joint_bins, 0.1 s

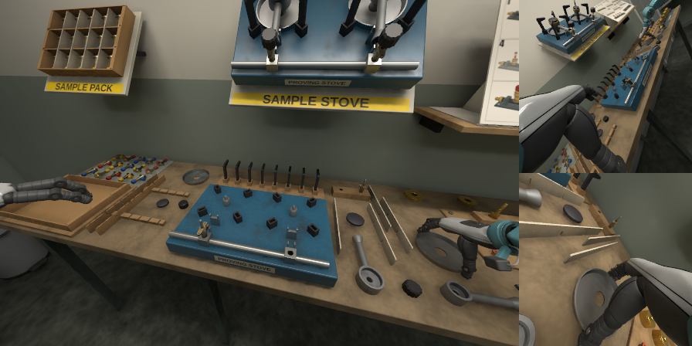R joints 106 94 -103 112 65 -46 23, 492 -491 12, 3 -12 -99, 100 5 2, 96, tips 15 -16 121, 21 109 122, 4 108 125. L joints 123 105 -87 117 124 -67 -35, 410 384 186, 18 -19 -96, -65 72 -26, 96, tips 16 36 106, 21 -130 107, 4 -130 108. Torso joints 184. Base. Head 0 33. Camera 213 0 437, 84 0 -54, 0 -100 0

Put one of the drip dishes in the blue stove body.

129 129 130 129 130 125 126 251 128 128 128 128 128 128 128 128 128 128 128 128 128 128 128 128 255 128 128 128 128 128 128 128 128 128 128 128 128 128 128 128
